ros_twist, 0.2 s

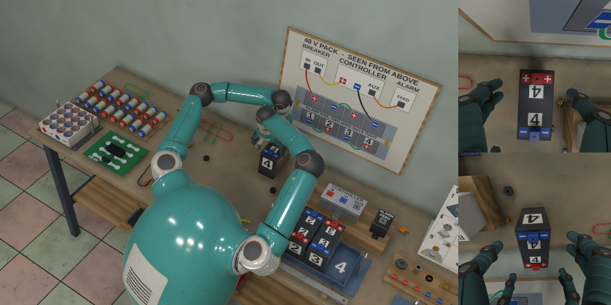R 507 140 166, 29 7 -96, -25 97 -1, 102, tips 0 -60 145, 12 59 147, -12 59 147. L 615 170 166, 28 8 -96, 26 -97 0, 103, tips 0 61 145, 12 -59 147, -12 -59 146. Base. Camera -594 -725 1603, 49 48 -73, 74 -67 5

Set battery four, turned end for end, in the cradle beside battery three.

right_twist: {linear: {x: 0.068, y: -0.003, z: -0.046}, angular: {x: 0.03, y: 0.02, z: 0.00}}
right_gripper: {position: 0.103}
right_thumb: {thumb_x: 0.000, thumb_y: 0.000, thumb_z: 0.000}
right_index: {index_x: 0.000, index_y: 0.000, index_z: 0.000}
right_middle: {middle_x: 0.000, middle_y: 0.000, middle_z: 0.000}
left_twist: {linear: {x: 0.074, y: 0.004, z: -0.045}, angular: {x: 0.02, y: -0.01, z: 0.05}}
left_gripper: {position: 0.103}
left_thumb: {thumb_x: 0.000, thumb_y: 0.000, thumb_z: 0.000}
left_index: {index_x: 0.000, index_y: 0.000, index_z: 0.000}
left_middle: {middle_x: 0.000, middle_y: 0.000, middle_z: 0.000}
cmd_vel: {linear: {x: 0.001, y: 0.001}, angular: {z: 0.00}}
